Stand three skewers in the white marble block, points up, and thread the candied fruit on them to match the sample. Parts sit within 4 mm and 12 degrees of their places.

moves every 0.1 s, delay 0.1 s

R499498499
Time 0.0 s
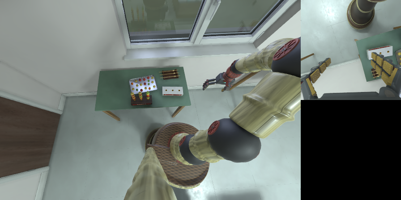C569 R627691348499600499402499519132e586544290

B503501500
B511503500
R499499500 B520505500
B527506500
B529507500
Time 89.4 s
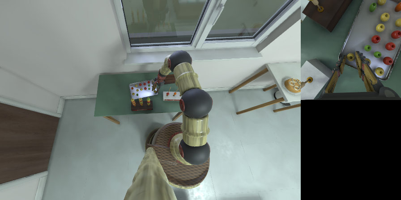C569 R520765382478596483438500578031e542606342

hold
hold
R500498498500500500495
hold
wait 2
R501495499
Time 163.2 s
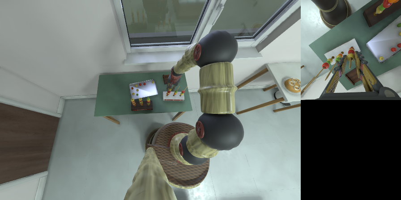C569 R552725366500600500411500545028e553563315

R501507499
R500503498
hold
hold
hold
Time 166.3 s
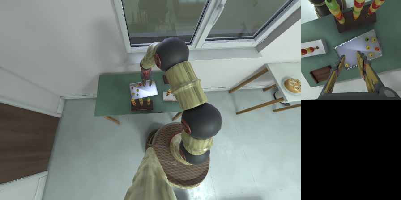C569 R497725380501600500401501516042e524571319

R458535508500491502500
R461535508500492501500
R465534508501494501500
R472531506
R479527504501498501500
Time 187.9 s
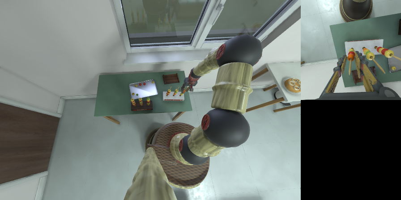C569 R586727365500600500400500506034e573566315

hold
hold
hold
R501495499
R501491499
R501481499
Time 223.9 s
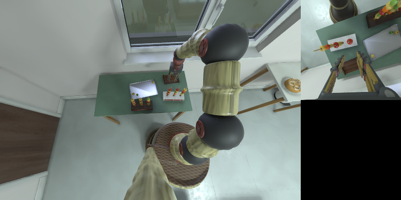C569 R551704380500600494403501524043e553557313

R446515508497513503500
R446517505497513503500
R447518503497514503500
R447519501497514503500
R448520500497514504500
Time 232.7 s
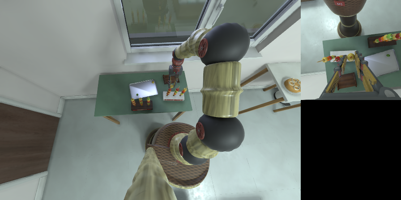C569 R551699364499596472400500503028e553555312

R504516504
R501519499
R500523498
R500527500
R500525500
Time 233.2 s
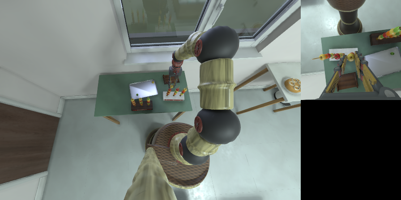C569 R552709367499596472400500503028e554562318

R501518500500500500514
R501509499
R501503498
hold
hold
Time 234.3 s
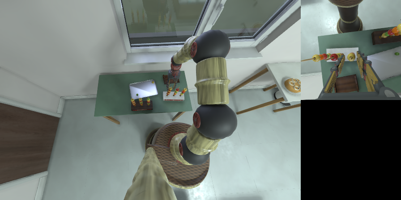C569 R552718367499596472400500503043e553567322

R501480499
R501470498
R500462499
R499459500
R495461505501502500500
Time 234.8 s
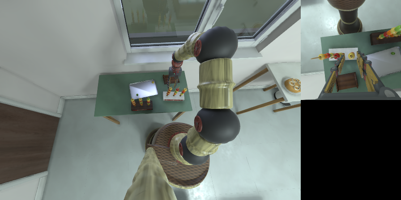C569 R552707367499596473400500503043e553561317

R490464511501505500500
R484470518501508500500
R479477523502511500497
R475488527503515500500
R474498529504518500500
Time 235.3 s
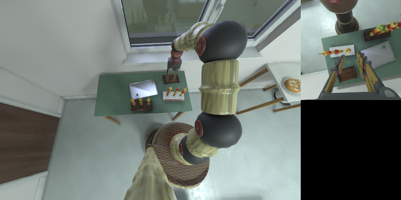C569 R546691375497597475401500513043e551554312

R474509529504519500500
R475517528505520500500
R476524525505520499500
R478528523505520499500
R480532521505520498500
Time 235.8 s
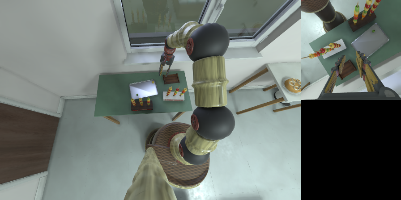C569 R533696390492598483411501545040e547561320

R482534520505520498500
R483536518505520498500
R485538516505520498500
R486539515505520497500
R486539513504520497500
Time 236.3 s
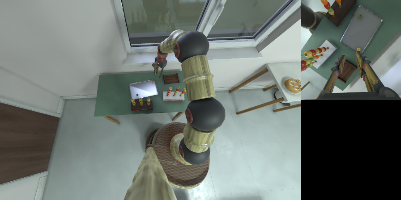C569 R524714400493599492432501573040e541574329

R487540512504520497500
R488540512504519497500
R490540511503517497500
R492538509503514497500
R494536507502509498500
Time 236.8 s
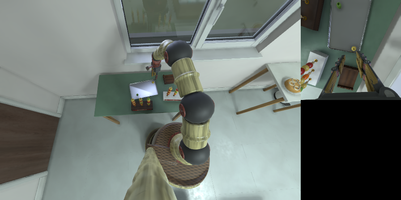C569 R517735407498600498460501592040e534590337

R495532505502506499500
R497525503
R499517500
R501509499
R501504498
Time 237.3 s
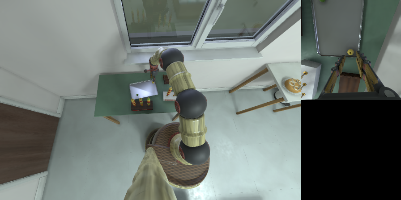C569 R515751410500600500469500595040e531602341

hold
hold
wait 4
R501500499
R501504499500501500500
R501511498
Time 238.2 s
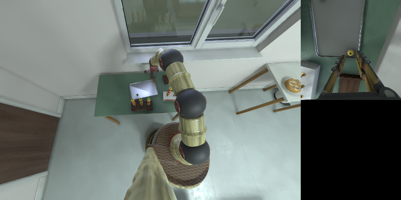C569 R515752410500600500469500595040e531604342

R500518498
R500522498
R501522498
R501516499
R501511498500500500485
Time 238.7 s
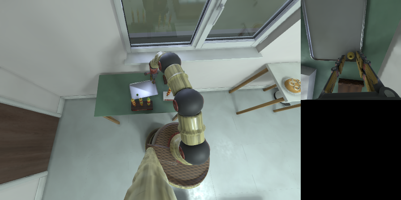C569 R515762410500600500470500595040e530612344

R500505499
R500501499
hold
R501499498
hold
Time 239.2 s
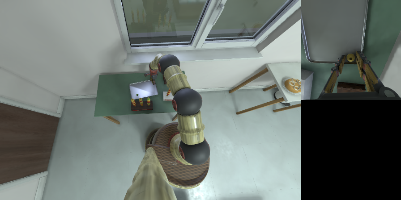C569 R514766410500600500470500595038e530615344

hold
R501498499
hold
R501498499500500500496
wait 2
R501495499
R501490499
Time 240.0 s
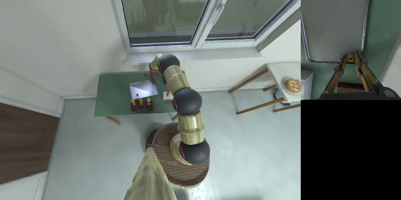C569 R515766410501600500470501595028e530615344

R501479498
R502470497500499500500
R507462494500496500500
R513459490500493500500
R517457486500488500500
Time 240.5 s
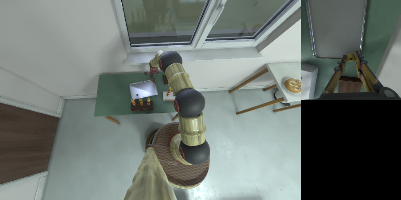C569 R516755409500600500468500595028e531605342

R520458484499483500500
R521461483499480500500
R521463484499480500500
R522464483499480499500
R523465482499479499500
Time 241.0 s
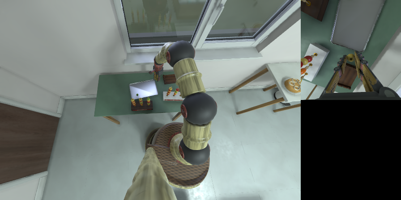C569 R525736402500600501442499582028e538585334

R523465481499479500500
R524466480499479500500
R525467480499479499500
R527469479500479499500
R527470479500479499500
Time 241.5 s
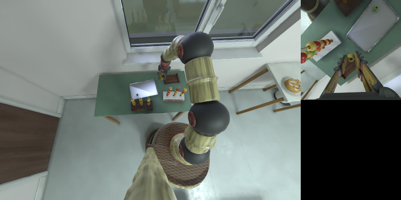C569 R536719392500600501417499556028e545569324

R528471478499480500500
R529473477499480499500
R529475476499480499500
R529478476499481499500
R529480477499484500500
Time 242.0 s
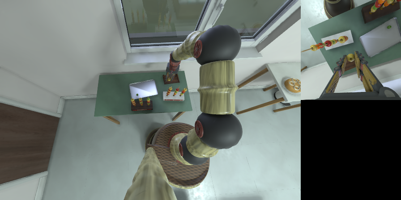C569 R549706382500600501403499523028e552557312

R528485478499488500500
R526489480500492499500
R522493483500496499500
R516495486499498499500
R510497492
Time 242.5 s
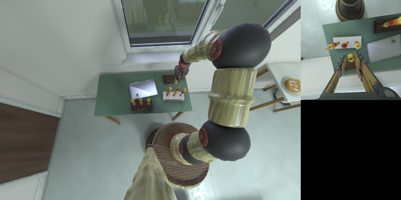C569 R562699372500600501400500503028e558550303

R505499495
hold
hold
hold
hold
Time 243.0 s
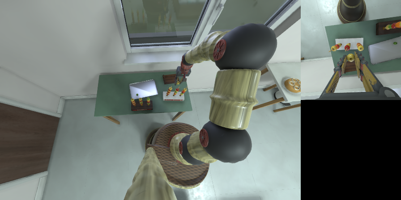C569 R564699370500600500400500503028e559549302

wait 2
R503498497
R506499495
R511502491
R515506489
R513510490
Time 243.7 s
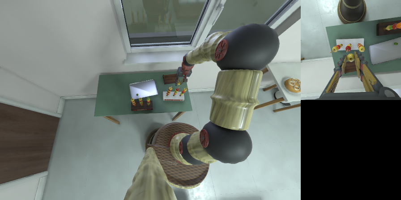C569 R566700368500600500400500503028e560549301

R508514494
R503517497
R501519499
R500521499
R500523499
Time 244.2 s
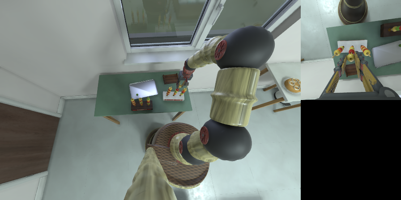C569 R570708366500600499400500503028e562553305

R500520499
R501514499501500500512
R501507498
R501503498
hold
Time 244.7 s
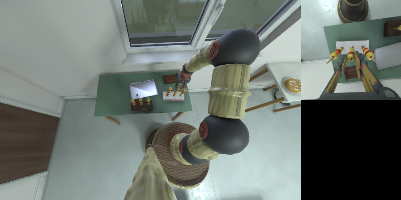C569 R570717365500600500400500503028e562559310

hold
hold
hold
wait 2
R501495499
R501490499
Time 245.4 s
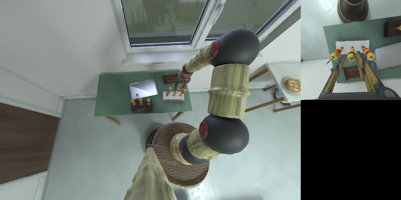C569 R570717366500600500400500503040e562559311

R501479499
R500471498
R499466498
R497467499
R488470500500501501500
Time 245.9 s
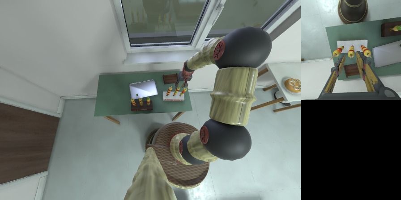C569 R569707366500600500400500503040e561553304

R477475500
R462480502500503500500
R450485502499506500496
R442492502500508501500
R441498502500510501500
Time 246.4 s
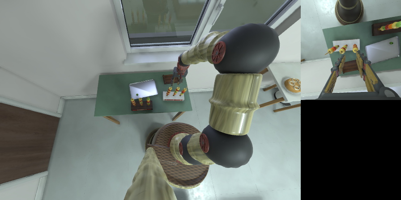C569 R555696367500600500400500508040e554547298

R442504501500511501500
R443508502500511501500
R443513502500511502500
R444517502501511502500
R445521501501511502500
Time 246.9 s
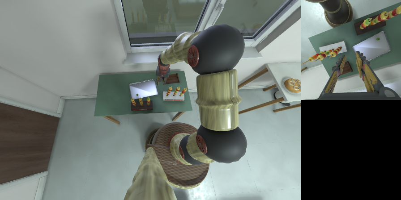C569 R526699369501600500403501526036e541550302

R447523501500511502500
R448527501500511502500
R450530501500511501500
R452534501501511501500
R455536502501511502500
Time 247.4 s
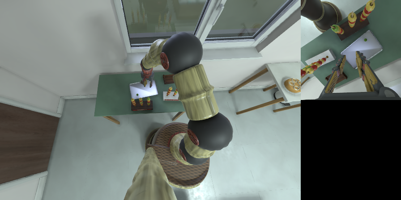C569 R499712370501600500410501544036e525560310

R458540501501510502500
R462543501501510501500
R467545500501509501500
R473545500501507502500
R482541500501505502500
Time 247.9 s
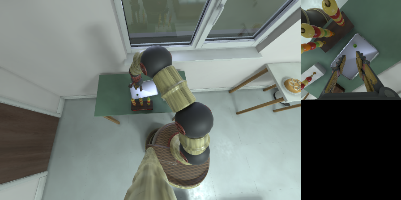C569 R478732371501600500419501559036e510578318

R489535500
R495526500
R499519499
R501511499
R501505498
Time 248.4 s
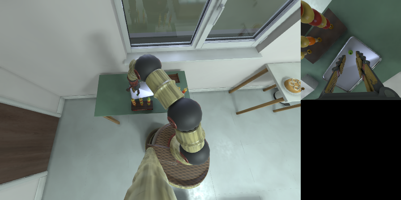C569 R472749371500600500422500563036e504592322

hold
R501499499500500500500
hold
hold
hold
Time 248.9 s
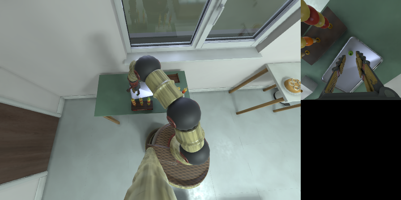C569 R472751371500600500422500563036e504593323

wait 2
R501500499
R501503499
R502511499
R502518499
R502523499500501500500
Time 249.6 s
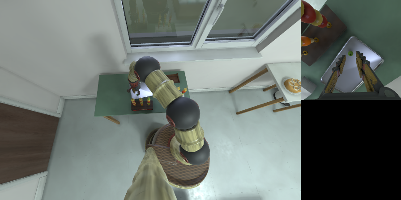C569 R472755372500600500422500563036e503595324

R500522500
R501518498
R501511498500500500482
R501505499
hold
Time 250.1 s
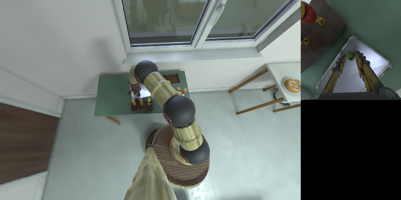C569 R473764371500600500423501563036e502604326

hold
hold
hold
hold
hold
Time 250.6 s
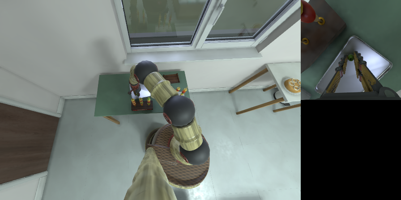C569 R473765371500600500423500563022e502605326

hold
R501495499
R501491499
R501481499
R503471500
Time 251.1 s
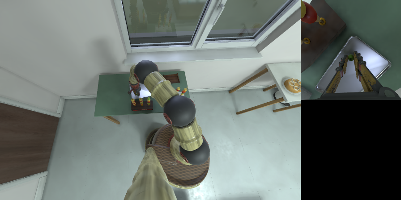C569 R473763371500600500423500563021e502603326

R509459504500499501500
R518453508500497500500
R527452512500496500500
R534455514500494500500
R540459514499492499500
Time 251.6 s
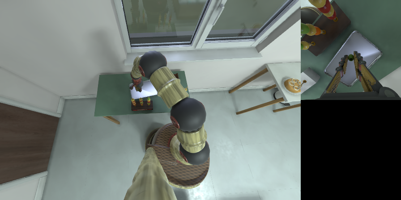C569 R481742376499600501420499560021e509588323

R543461514499491499500
R545464512500491499500
R548466510500490499500
R550468507500490499500
R551469506500490499500
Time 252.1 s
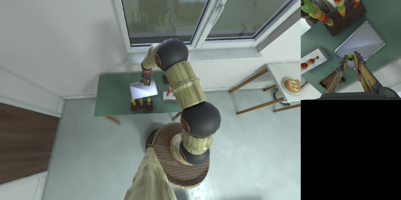C569 R502725382499600500411499546021e524573321

R553471504500490499500
R554473502500490499500
R555475499500491499500
R555477496500491499500
R555479493499490499500
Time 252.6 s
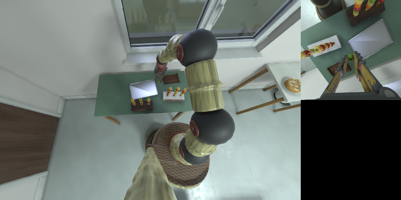C569 R528712383499600501405499531021e540562316

R555480491499490499500
R556481489500490499500
R556483486500491499500
R556485483500491499500
R555487481500491498500
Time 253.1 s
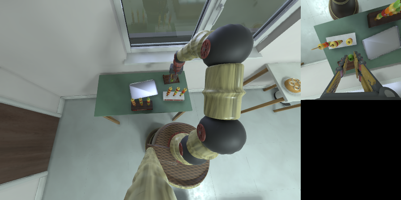C569 R555703377498600500401498514021e554554309

R553488480500492498500
R549490480499494499500
R543493482499496499500
R536495486
R527497490
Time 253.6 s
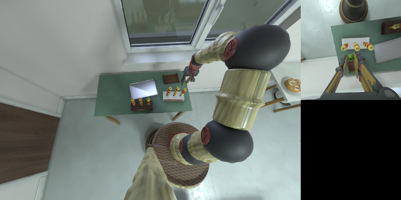C569 R579698369499600500400499503021e565550302

R519498493
R511499497
R506499498
hold
hold
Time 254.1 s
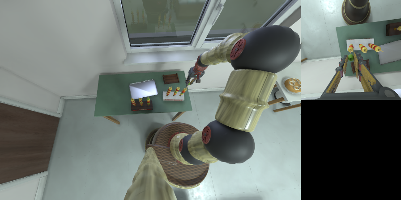C569 R586698366500600500400500503021e569549300

hold
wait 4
R501500498
R502504496
R503510496
R502515496
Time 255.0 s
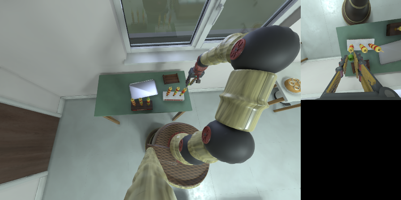C569 R586699366500600500400500503021e569549300

R501518498
R501519499
R501522499
R500525499
R500522499
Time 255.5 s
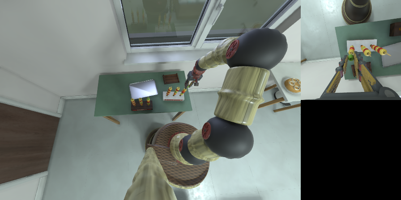C569 R587709365500600500400500503021e571555306

R500515499500500500513
R500507499
R500503499
hold
hold
